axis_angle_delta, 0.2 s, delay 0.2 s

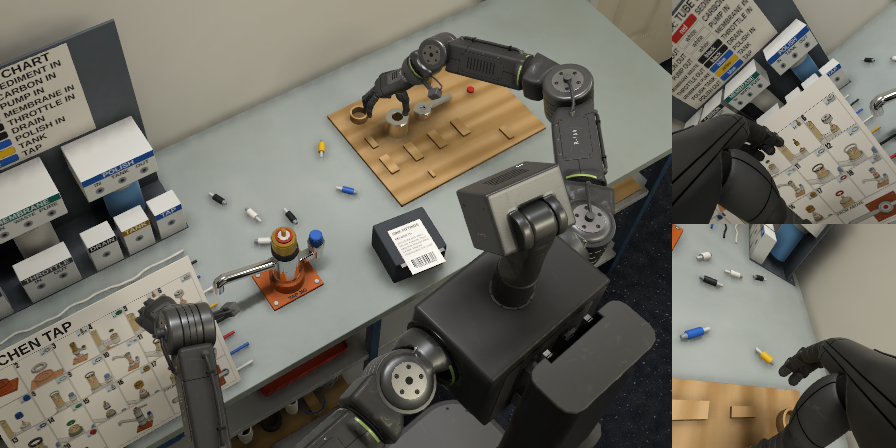R 625 -287 129, 0 1 -100, 66 75 0, 66, tips 13 0 105, 20 79 106, 5 78 105, -8 34 55, -18 33 50. L 394 410 301, 0 0 -100, -100 0 0, 81, tips 13 10 103, 18 -89 104, 3 -90 105, -11 -90 102, -24 -88 86. Base. Camera -263 628 1597, 42 -36 -83, -65 -76 1

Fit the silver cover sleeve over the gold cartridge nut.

right position: 1.8 -5.4 -5.0; rotation: -0.03 -0.05 -1.00 6.1; gripper: 6.6; thumb: 0.0 0.0 0.0; index: 0.0 0.0 0.0; middle: 0.0 -0.1 0.0; ring: -0.1 0.0 0.0; little: 0.1 0.0 0.0
left position: 0.0 0.0 0.0; rotation: -0.83 0.56 0.04 0.1
base: 0.0 0.0 0.0
